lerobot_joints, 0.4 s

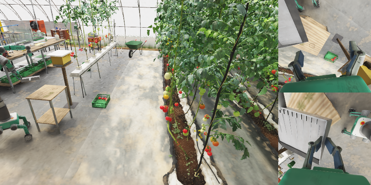R joints 141 7 62 122 -72 -57 15, 374 -19 994, 33 -2 -94, -94 6 -34, 4. L joints 147 -2 4 63 -1 -84 4, 584 254 1174, 0 0 -100, 0 100 0, 116. Torso joints 255. Base. Camera 554 -2904 2020, 50 73 -47, 83 -56 2
{"right_j1.pos": 140.7, "right_j2.pos": 6.7, "right_j3.pos": 62.3, "right_j4.pos": 121.5, "right_j5.pos": -71.9, "right_j6.pos": -56.8, "right_j7.pos": 15.2, "right_grip.pos": 3, "left_j1.pos": 147.3, "left_j2.pos": -2.0, "left_j3.pos": 3.8, "left_j4.pos": 62.7, "left_j5.pos": -0.5, "left_j6.pos": -84.5, "left_j7.pos": 4.4, "left_grip.pos": 100, "t1.pos": 254.8, "forward.pos": 0.0, "left.pos": 0.0, "turn_left.pos": 0.0}

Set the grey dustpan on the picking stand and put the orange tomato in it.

{"right_j1.pos": 141.0, "right_j2.pos": 6.5, "right_j3.pos": 62.2, "right_j4.pos": 121.7, "right_j5.pos": -72.3, "right_j6.pos": -56.6, "right_j7.pos": 15.7, "right_grip.pos": 0, "left_j1.pos": 147.2, "left_j2.pos": -2.0, "left_j3.pos": 3.8, "left_j4.pos": 62.5, "left_j5.pos": -0.6, "left_j6.pos": -84.6, "left_j7.pos": 4.3, "left_grip.pos": 100, "t1.pos": 254.9, "forward.pos": 8.9, "left.pos": -121.4, "turn_left.pos": 12.9}
